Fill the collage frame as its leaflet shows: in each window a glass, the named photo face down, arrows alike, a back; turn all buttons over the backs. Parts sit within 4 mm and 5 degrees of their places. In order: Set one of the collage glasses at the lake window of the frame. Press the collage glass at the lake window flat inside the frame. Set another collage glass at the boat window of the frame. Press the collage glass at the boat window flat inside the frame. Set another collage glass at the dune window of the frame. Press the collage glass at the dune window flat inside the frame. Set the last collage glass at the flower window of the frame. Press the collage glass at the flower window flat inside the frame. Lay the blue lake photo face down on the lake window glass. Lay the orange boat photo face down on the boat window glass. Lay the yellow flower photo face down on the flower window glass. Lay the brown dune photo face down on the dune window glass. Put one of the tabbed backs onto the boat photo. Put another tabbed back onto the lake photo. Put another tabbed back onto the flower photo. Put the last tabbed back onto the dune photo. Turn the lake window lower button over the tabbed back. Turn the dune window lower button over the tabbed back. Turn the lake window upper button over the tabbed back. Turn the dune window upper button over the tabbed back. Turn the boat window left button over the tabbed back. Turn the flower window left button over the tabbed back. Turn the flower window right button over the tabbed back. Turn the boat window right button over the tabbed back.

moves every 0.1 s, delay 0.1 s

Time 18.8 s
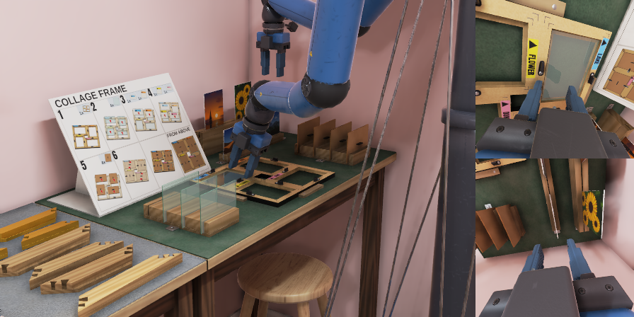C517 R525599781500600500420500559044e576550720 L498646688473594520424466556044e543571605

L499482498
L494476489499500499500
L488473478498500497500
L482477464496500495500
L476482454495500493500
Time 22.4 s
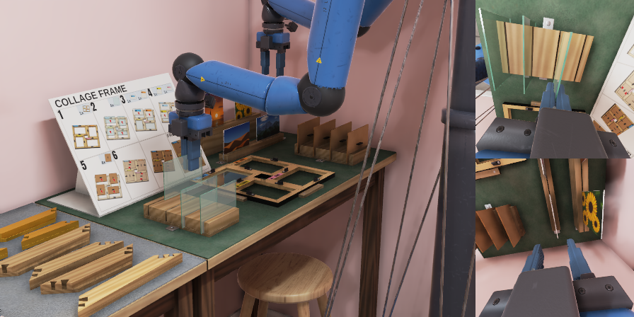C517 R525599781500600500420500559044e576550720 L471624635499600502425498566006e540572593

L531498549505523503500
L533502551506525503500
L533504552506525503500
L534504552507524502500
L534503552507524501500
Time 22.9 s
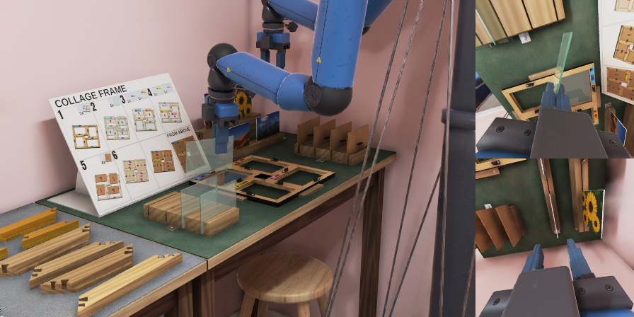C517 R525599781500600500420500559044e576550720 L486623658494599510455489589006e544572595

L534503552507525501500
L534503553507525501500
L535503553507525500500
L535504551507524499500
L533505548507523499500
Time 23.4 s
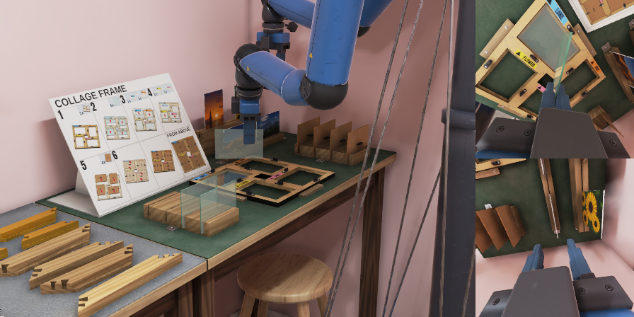C517 R525599781500600500420500559044e576550720 L505625686499597523500477597006e542571604

L529506543506521498500
L523508534505517498500
L517511525504512499500
L509512513502506499500
L503511504501502499500
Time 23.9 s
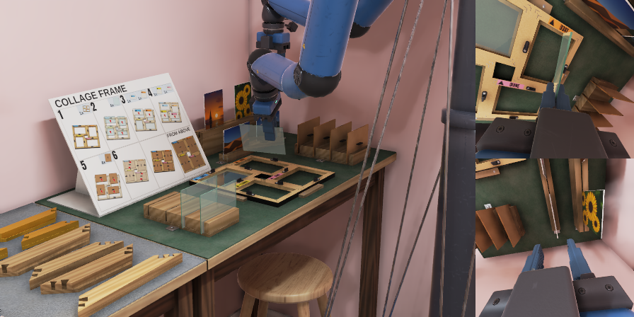C517 R525599781500600500420500559044e576550720 L521630710513594531537467587006e540567617

hold
L499501500
hold
hold
L500508500
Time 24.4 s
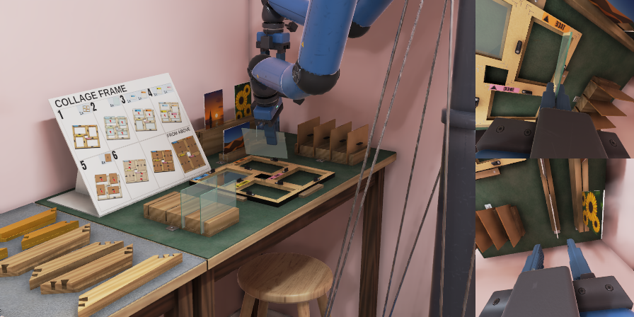C517 R525599781500600500420500559044e576550720 L522633711514594531538466586006e540567618

L500515500500499501500
L500515500501500501500
L500511501501503500500
L501506503500509500500
L502501506500514500500
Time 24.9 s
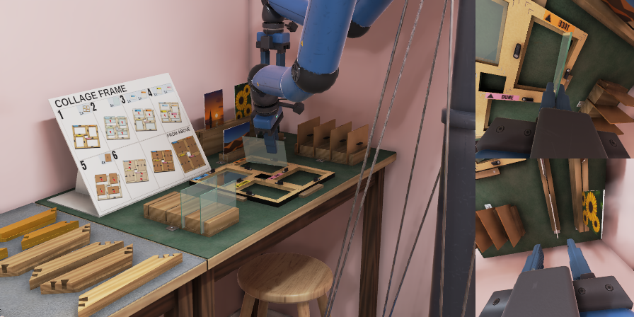C517 R525599781500600500420500559044e576550720 L522639712515594531541466585006e539566619

L503499507500514500500
L503499505500511500538
L502500503
hold
hold
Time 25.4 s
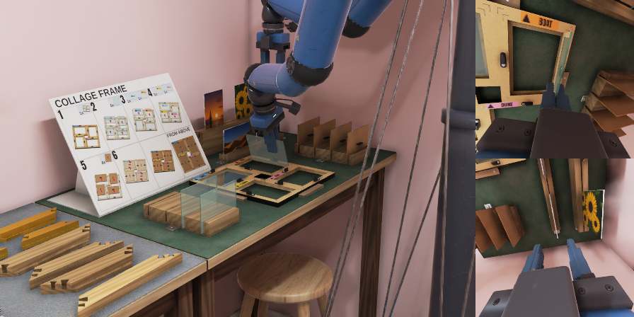C517 R525599781500600500420500559044e576550720 L523639714520594528556466576006e537563625

hold
hold
hold
hold
L500500499
L496501494
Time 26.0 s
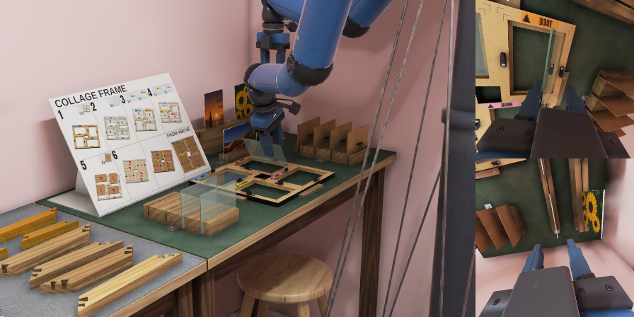C517 R525599781500600500420500559044e576550720 L523639714520594528556466576044e537563625

L492504488
L489508484
L488511483
L490513486
L492513489
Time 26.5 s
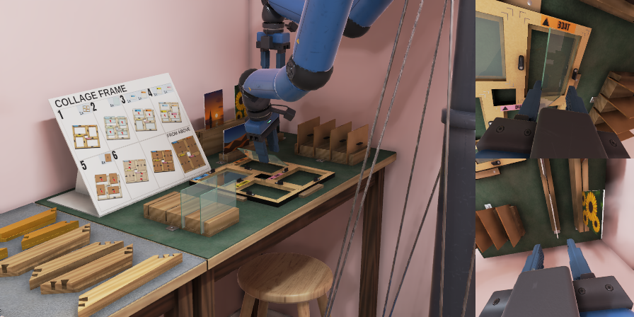C517 R525599781500600500420500559044e576550720 L519643708520594528556466576044e537565621

L494508492
L496503494
L497500495
L497500495
hold
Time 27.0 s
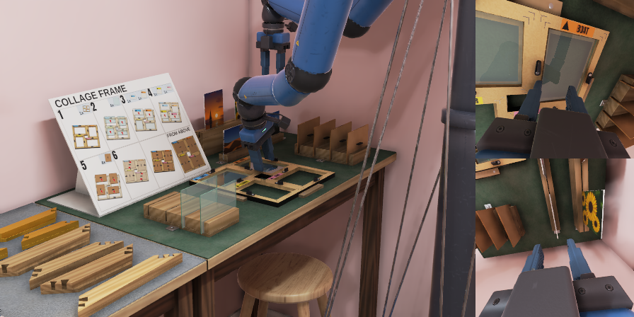C517 R525599781500600500420500559044e576550720 L515646704520594528556465576044e536566619

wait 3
L500499500
hold
L500499500
hold
hold
L500491500
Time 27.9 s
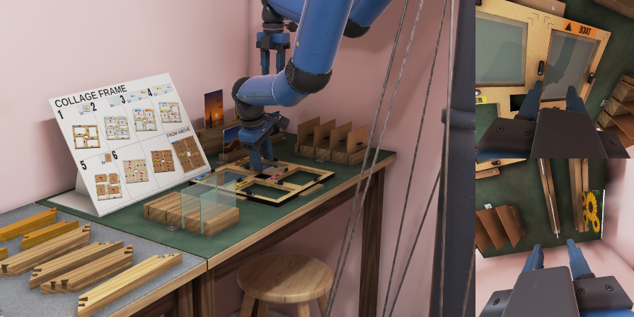C517 R525599781500600500420500559044e576550720 L515646703520594528556466576044e536566618

L499481498499499500500
L495475487498493501500
L489474474497485502500
L481479459496477502500
L476485448494471502500
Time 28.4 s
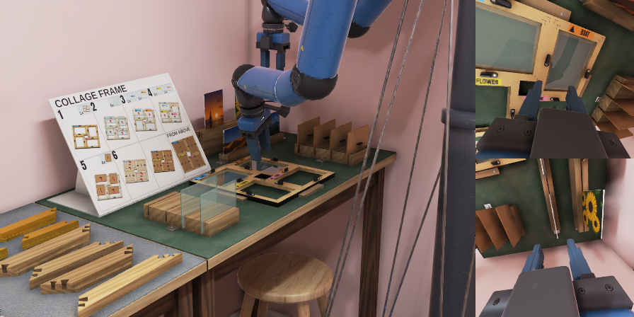C517 R525599781500600500420500559044e576550720 L512636698515595527547469582044e539569611

L474490443493468502500
L473492442492467501500
L474493442492466500500
L474493442492466500500
L475492441492466499500
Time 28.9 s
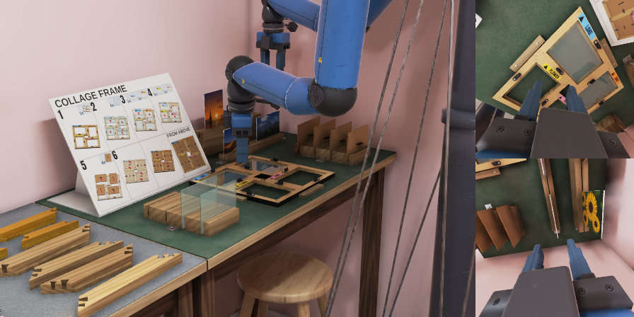C517 R525599781500600500420500559044e576550720 L499630668499598520493480598044e547573592

L476492441492467498500
L477493443492468497500
L478494446493470496500
L482494454495474496500
L486495464496479497500
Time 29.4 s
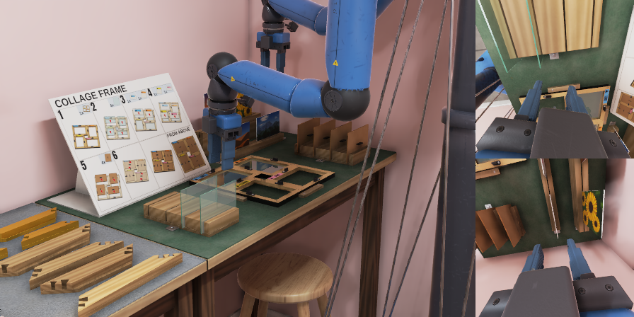C517 R525599781500600500420500559044e576550720 L486626637497600505437494578044e551573586

L490497475497485498500
L494498484498491499500
L497499492498496500500
L499499498499499500500
L500500500
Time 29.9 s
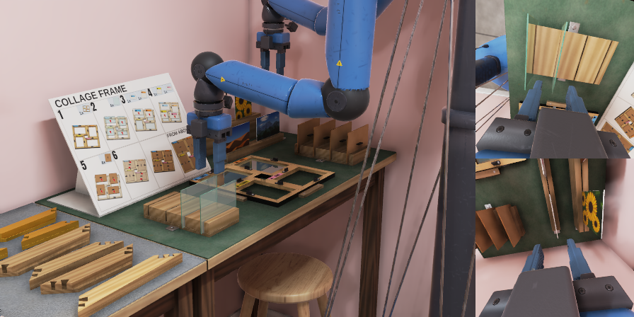C517 R525599781500600500420500559044e576550720 L481624625500600500420500560044e551573586

hold
hold
hold
L500507500500500500497
L501515500500499500500
L501523500
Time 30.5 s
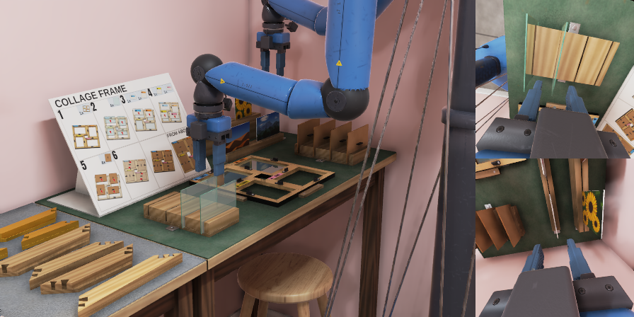C517 R525599781500600500420500559044e576550720 L481626625500600500420500560044e551573586

L500527500500500500494
L500523499
L500515499500500500464
L501508500
L500503500
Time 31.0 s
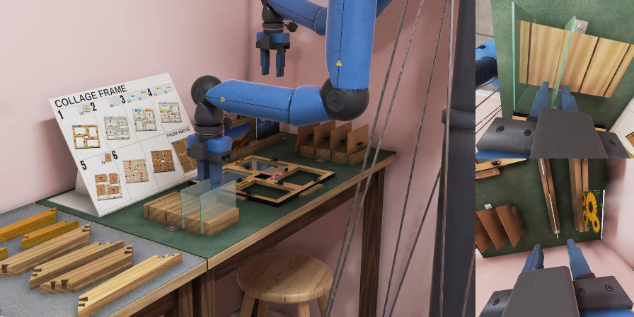C517 R525599781500600500420500559044e576550720 L481638625500600499420501559015e551573586

hold
hold
L500491500
L501481500
L502472502
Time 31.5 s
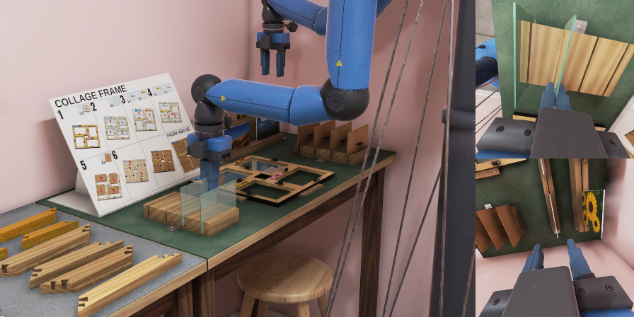C517 R525599781500600500420500559044e576550720 L481635625500600500420501560006e551573586

L507468506
L518472518499502499500
L530481530498503497500
L537491537497504496500
L541498541498504496500
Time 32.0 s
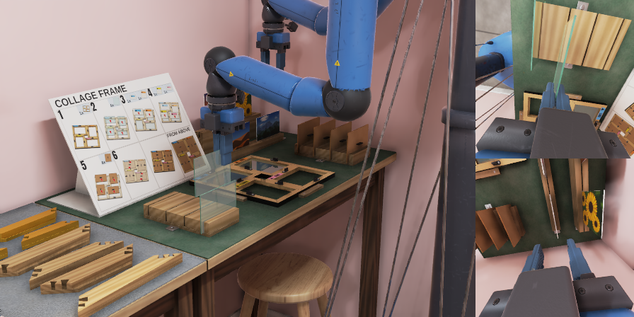C517 R525599781500600500420500559044e576550720 L491622634502600497421503562006e551573586

L543502544498504496500
L544504544498504496500
L544504544498504496500
L544503544497504496500
L544503544497504496500
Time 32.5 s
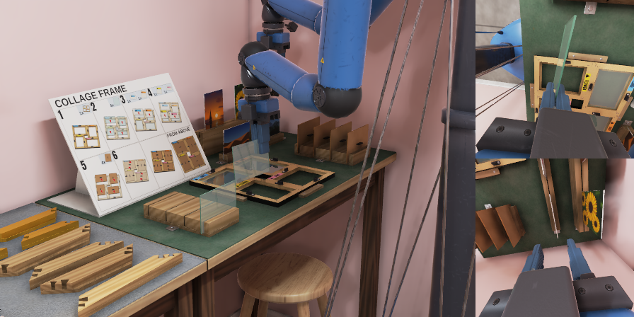C517 R525599781500600500420500559044e576550720 L514623658508599491427512567006e548573592

L544503544498504496500
L544503544498504496500
L544504543497504496500
L541505540497504496500
L537506537498503497500
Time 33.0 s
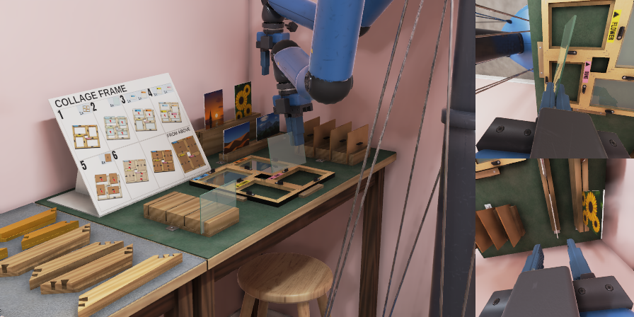C517 R525599781500600500420500559044e576550720 L538625681513598484434521572006e546570610

L529508530499502498500
L521511521499502498500
L512512511
L504511504
L500507500
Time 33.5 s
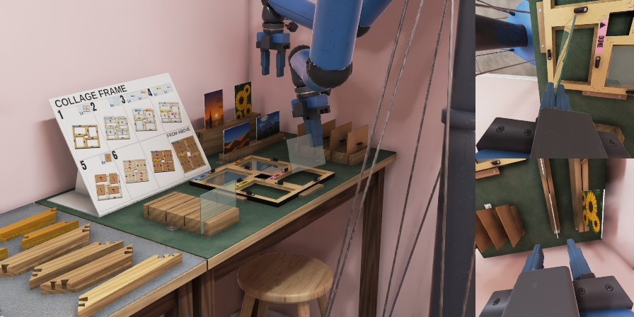C517 R525599781500600500420500559044e576550720 L550631693516597481437525574006e548564625

hold
hold
hold
L500507500
L500514500
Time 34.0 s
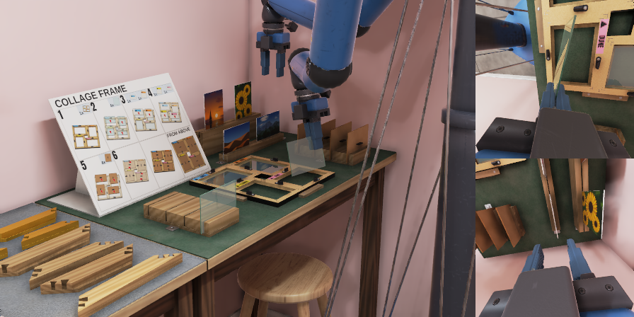C517 R525599781500600500420500559044e576550720 L550633693516597481437524574006e548564625

L500514500
L501511499500497500500
L502506498500491500500
L503502496500486500500
L504500496500486500500
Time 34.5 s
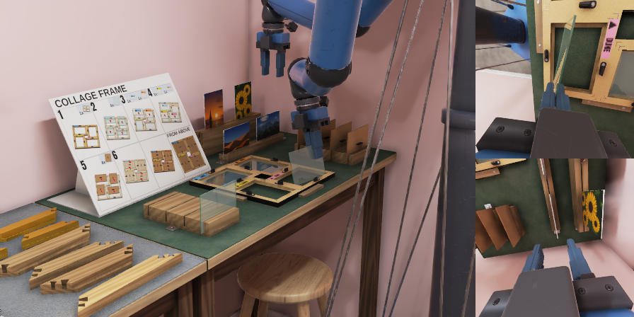C517 R525599781500600500420500559044e576550720 L550639692518597483430525567006e547564625

L504499496500490500538
L502500497500494500500
hold
hold
hold
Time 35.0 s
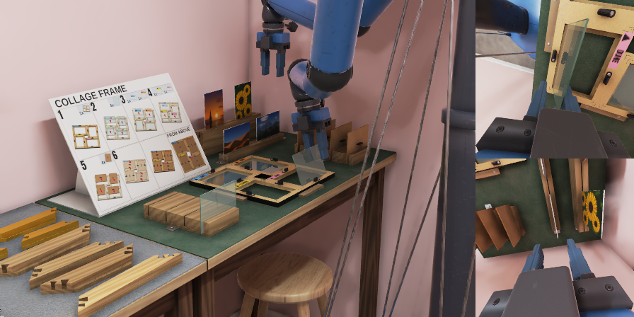C517 R525599781500600500420500559044e576550720 L552639691520597485422525557035e548566622

hold
L499499501
L494501504
L488504508
L484508512
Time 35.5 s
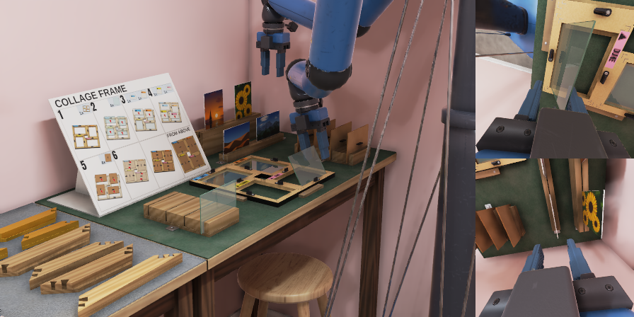C517 R525599781500600500420500559044e576550720 L550639692520597485422525558044e547565623

L483512514
L485514512
L488513509
L491509506
L494505504
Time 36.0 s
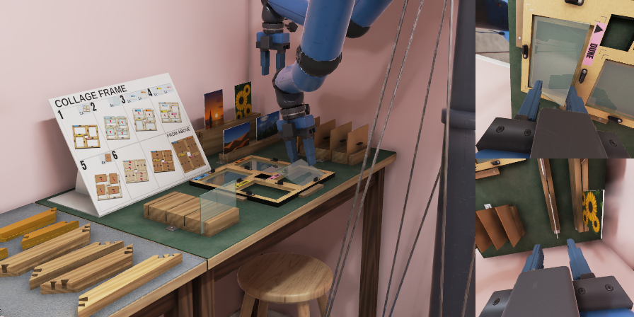C517 R525599781500600500420500559044e576550720 L542646699520597485422525558044e543560633

L495502503
L496501503
L497500503
hold
hold
